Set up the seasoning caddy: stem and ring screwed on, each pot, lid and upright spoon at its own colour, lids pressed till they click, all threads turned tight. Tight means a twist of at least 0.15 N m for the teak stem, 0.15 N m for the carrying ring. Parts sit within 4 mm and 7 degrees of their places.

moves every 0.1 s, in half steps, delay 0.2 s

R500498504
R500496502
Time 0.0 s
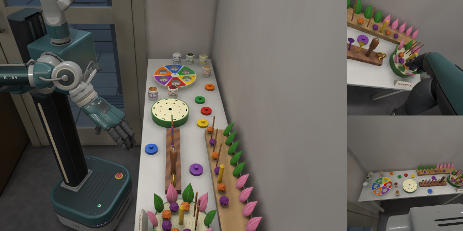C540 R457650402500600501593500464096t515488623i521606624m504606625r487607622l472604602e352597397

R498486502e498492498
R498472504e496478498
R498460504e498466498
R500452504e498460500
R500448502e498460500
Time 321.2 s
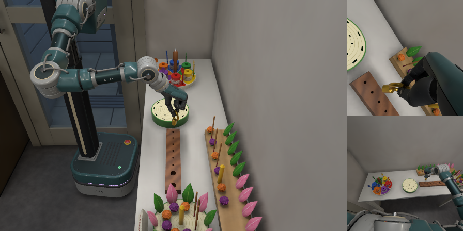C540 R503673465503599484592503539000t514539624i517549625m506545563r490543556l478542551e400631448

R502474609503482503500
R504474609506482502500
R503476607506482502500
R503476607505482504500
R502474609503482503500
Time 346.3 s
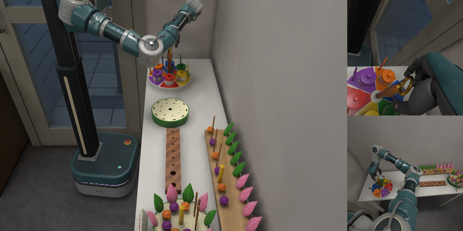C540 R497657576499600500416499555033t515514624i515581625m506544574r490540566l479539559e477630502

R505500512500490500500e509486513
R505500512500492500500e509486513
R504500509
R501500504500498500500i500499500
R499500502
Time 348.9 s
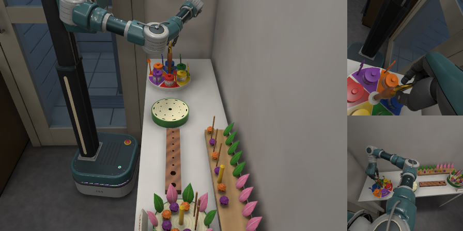C540 R495659578500600500404500527006t515531624i515562626m506543574r490540566l479539559e481620506

R498500501500512500500t500505499i501494499m500500499r500500499l500500499
R498500501500528500500t500501500i500501500m500500501r499500500l500501500
R498500501500542500500i500502500l500500501
R498498501500552500500m500500501l500500501
R498500501500556500500
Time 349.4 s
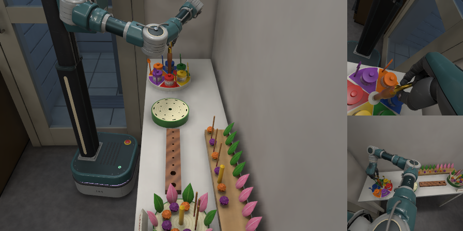C540 R495659578499600500408500539002t515534624i516558625m506543574r490540566l479539559e480621504

R498500501500556500500
R496500501500556500500
R496500501500556500500
R498500501501554498500t503500500
R498500501501552498500t503500501
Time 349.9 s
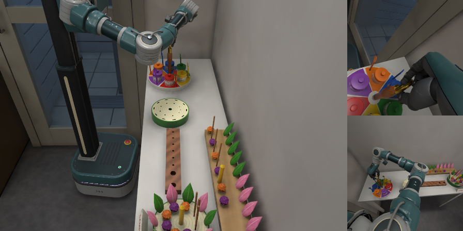C540 R495659578499600500439500579004t513533624i516560625m506544575r490540566l478539560e475624493

R498500501500548500500
R498500501500548500500t503500501
R498500501500548500500
R498500501500548500500t503500500
R498500501498546499500
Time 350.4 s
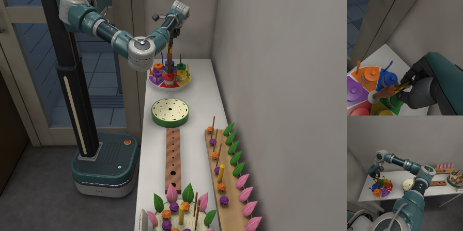C540 R495659578499600500485500599003t515534625i516560625m506544575r490540566l478539560e469624482

R498500501498546499500
R497500503500548500500i499501501
R497500503501548498500t502499500
R498500501501548498500
R499500502500548500500
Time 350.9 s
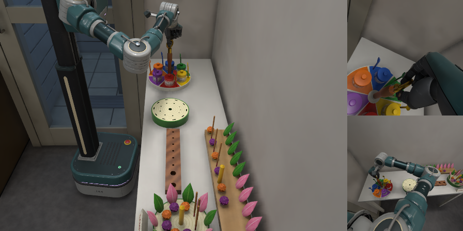C540 R495659578499600500524500597002t516534625i516559625m506544575r490540566l478539560e466624478

R499500502500548500500t501499500i499502500
R499500504500546500500
R499500502500546500500t500499500
R499500502500548500500t499500500
R499500502500548500500i499503500
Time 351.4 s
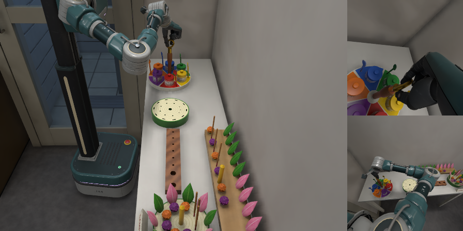C540 R495659578499600500565500576003t516533625i516559625m506544575r490540566l478539560e466626479

R499500502500548500500
R499500502498548499500
R497498503498548499500i499504501
R497498503500548500500
R499500502500546500500
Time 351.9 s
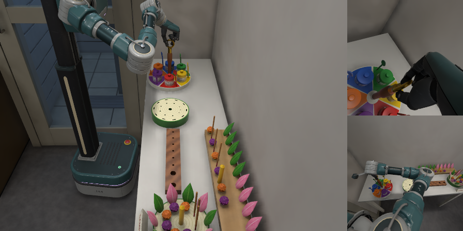C540 R495659578499600500590501544003t516533625i516559625m506544575r490540566l478539560e469628484

R499500502498546499500
R499500502498548499500i499504501
R499500502500548500500
R498500501500546500500
R498500501500546500500t500501500
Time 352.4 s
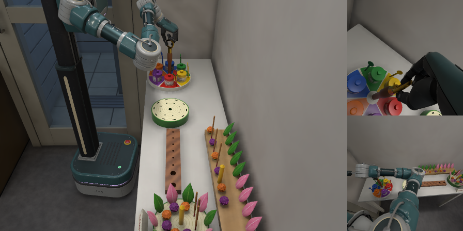C540 R495659578500600501600501498004t515533625i516560625m506544575r490540566l478539560e475633498

R498500501498546499500i499505501
R499500502498548499500
R500498500500546500500
R498498499499532502500
R498500499499514502500
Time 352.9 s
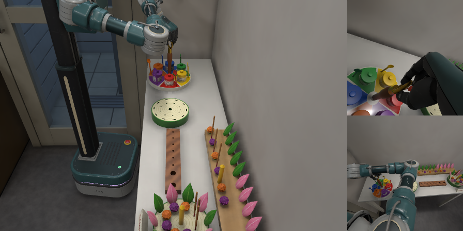C540 R495659578500600500590500457004t515533625i515561626m506544575r490540566l478539560e482617507

R498500501i499502501
hold
R498500501500500500500i499501500
R498500501500512500500
R498500501500526500500
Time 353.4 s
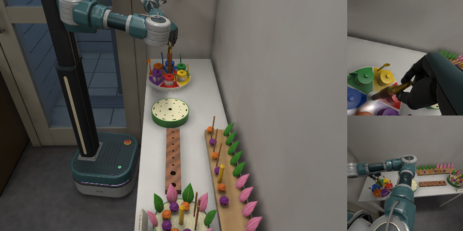C540 R495659578500600500587501451004t515533625i515562626m506544575r490540566l478539560e483614509

R498500501500536500500i499500500
R498500501500538500500
R498498501500538500500
R498498501500538500500
R498500501500538500500
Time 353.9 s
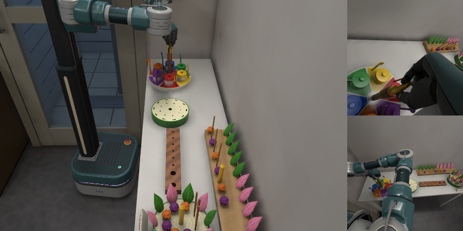C540 R495659578500600501568500427004t515533625i515561626m506544575r490540566l478539560e485603515

R498500501499536502500i500499500
R498498501499536502500
R498500501500538500500
R499500502498538499500t501500499i500499499
R499500502500536500500
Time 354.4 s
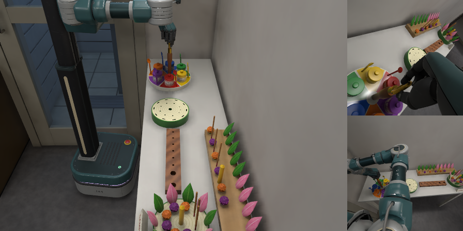C540 R495659578500600500539501408004t515533625i515561626m506544575r490540566l478539560e486598521

R498500501500526500500
Rt501499500
Rt501504499i501497499m500500499l501500499
Rt501507498i501493498m500500497r501500497l501500497
R498498501500498500500t501505499i501496499m500500498r500500498l501500498e499484504
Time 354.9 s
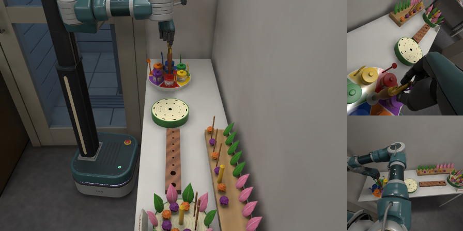C540 R495659578500600500522500402003t515533624i516559625m506544575r490540566l478539560e486596524

R499498502500484500500t501499500i500502500m500500498r500500498e497464503
R499498502500464500500t500488502i498514502m500500501r500500501l500500501e493442502
R498498501502440501500t500480502i498522502m500500502r500500502l500500502e488432490
R498498501502418501500t500481501i499520501
R498498499500408500500e488464455
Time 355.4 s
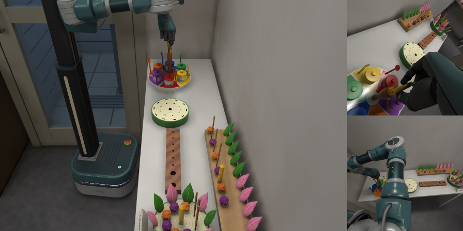C540 R495659578499600500545500411014t515526625i515568625m506544573r490540565l479539559e485585524

R498498499500408500500
R498490501501438498500
R498478501501474498500
R499466504
R499460504
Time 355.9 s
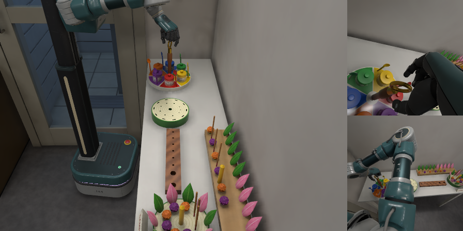C540 R495658578500600500589500454032t515514625i515579625m506544574r490540566l479539560e482579514

R498464501
R498472501
R498484501e494486498
hold
hold
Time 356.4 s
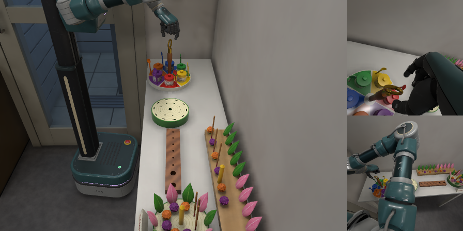C540 R495649578500600501589501454032t515514625i515579625m506544574r490540566l479539560e480574512

hold
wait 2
R497500503500492500500
R497500503500484500500
R498500501500476500500
R499500502500470500500
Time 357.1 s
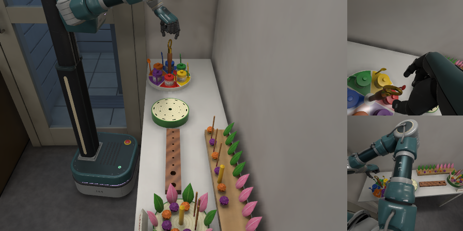C540 R495649578499600501591501458032t515514625i515579625m506544574r490540566l479539560e480573510

R499500502500464500500
R498500501500462500500
R498500501500462500500
R499500504500462500500e487498465
R499500504500460500500
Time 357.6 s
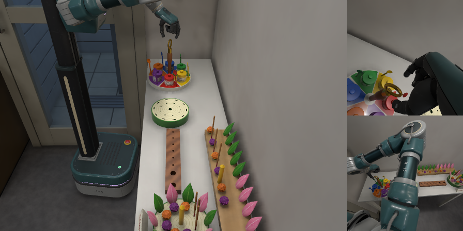C540 R495649578499600500599501487032t515514625i515579625m506544574r490540566l479539560e477574502

R497500503501460498500
R498500501501462498500
R498500501500462500500
R499500504500462500500
R499500504500460500500e483504466
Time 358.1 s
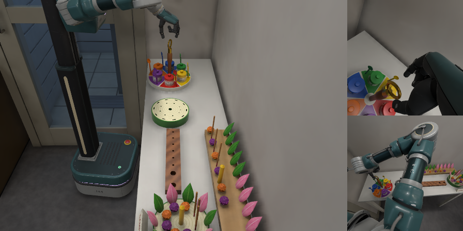C540 R495649578500600500598500519032t515514625i515579625m506544574r490540566l479539560e474574494

R498500501500460500500
R498500501500462500500
R499500504500462500500
R499500504500460500500
R498502501500460500500e485500479
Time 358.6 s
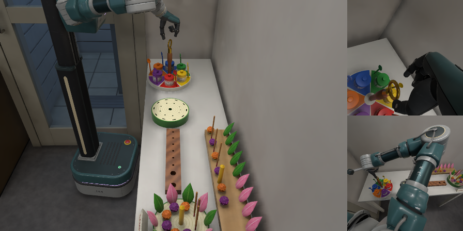C540 R495650578499600500585501553032t515514625i515579625m506544574r490540566l479539560e470576486

R498502501500462500500
R499500502500462500500
R499500504500460500500
R497500503500460500500
R498500501500462500500
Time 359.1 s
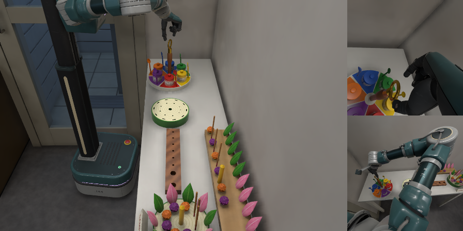C540 R495650578499600500558501582032t515514625i515579625m506544574r490540566l479539560e467576481

R498500501500460500500
R498502501500460500500
R499502504500460500500
R499502504500460500500
R497500503501460498500
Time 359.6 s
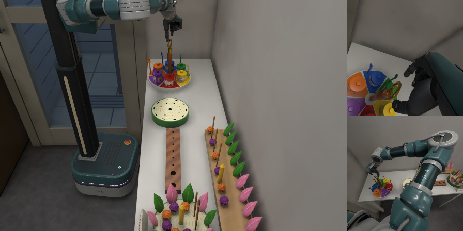C540 R495650578499600500525500597032t515514625i515579625m506544574r490540566l479539560e468582479

R497500503501460498500e511532505
R498500501500460500500
R497500503500460500500
R497502503498460499500
R499502502498462499500
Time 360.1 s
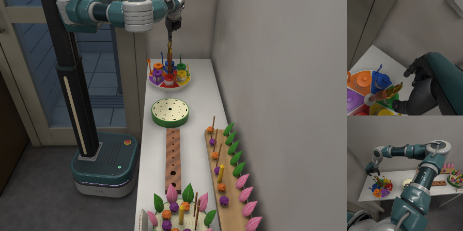C540 R495650579499600501489499599032t515514625i515579625m506544574r490540566l479539560e471591481

R499502502500462500500
R498500501500462500500e516516523
R497500503500464500500
R499502504500472500500
R497518503500484500500
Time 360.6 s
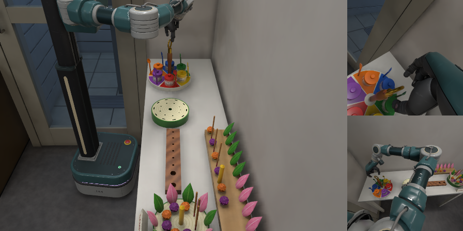C540 R495650579499600500455499589032t515514625i515579625m506544574r490540566l479539560e475596486

R498532501
R498538501e501512502
R499534502e503510505
R499518502498500499500e501506502
Re501508498
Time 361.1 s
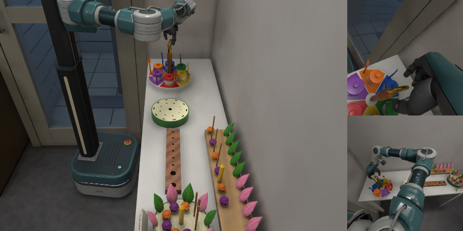C540 R495657579499600500446499584032t515514625i515579625m506544574r490540566l479539560e476600488

hold
hold
hold
hold
R498500501t500507500i500495500
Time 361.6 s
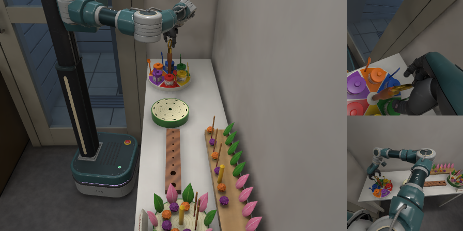C540 R495658579499600500446500584032t515514625i515579625m506544574r490540566l479539560e476600488

R498502499t500513500i500489500
R498504499t500513500i500488500
R499506498t500512500i500488500
Rt500501499i500498499
Rt500506498i500493498m500500498r500500499l500500499
Rt500503500i500496500m499500500r500500501l501500500
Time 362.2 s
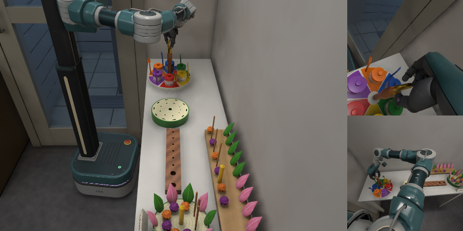C540 R495659578499600500446500584012t515528625i515567626m506544574r490540566l479539560e476601488

Rt500502501i500498501r500500501l500500501
Rt500501501i500499501m500500501r500500501l500500501
Rt500502499i500498499r500500499
R498500501500508500500t501507498i501492498m500500498r500500498l500500498
R498500501500524500500t500501500i500499500m500500501r500500499l500500499
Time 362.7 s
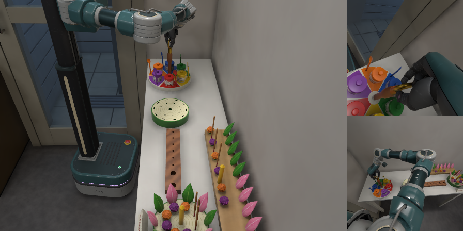C540 R495659578499600500446500584006t515532625i516562625m506544574r490540567l479539560e476601487

R498500501500538500500t500504499i500497499m500500499r500500499
R498500501500548500500t500506498i501495498m500500497r500500497l501501498
R498500501500554500500t501509497i502492497
R497498503501556498500i501494498m500500497r500500497l501501497
R497498503501558498500m500500497r500500497
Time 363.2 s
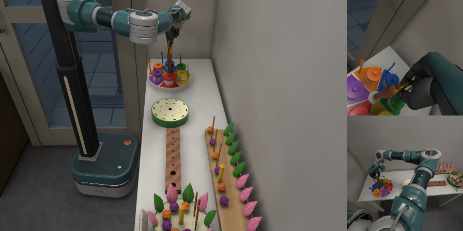C540 R495660578499600500478500598000t514539622i517553623m506544571r490540563l479540557e472598481

R497498503500558500500i500498500m500500497l500500498
R499498504500554500500t501500500i500501501m500500497r500500497l500500498
R499498504500550500500t501498501i499503501m500500497l500500498
R497498503500550500500i499503501r500501499l500501498
R497498503500550500500t501499501m500501500l500501500
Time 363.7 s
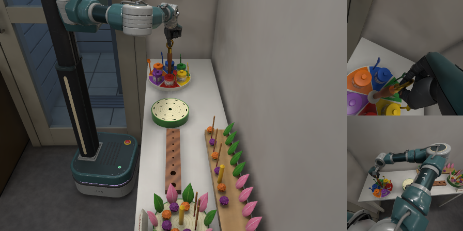C540 R495660578499600500528500596000t514539622i517554623m506544567r490540559l479540554e469589478

R499498504500548500500m500500501l500500501
R499498502500548500500m500500502r500501501
R499498502500548500500t502500500i499502501
R501498502500548500500t502499500i499503501m500500502r500500502l501499501
R501498502500550500500t503498501m500500502l501499502
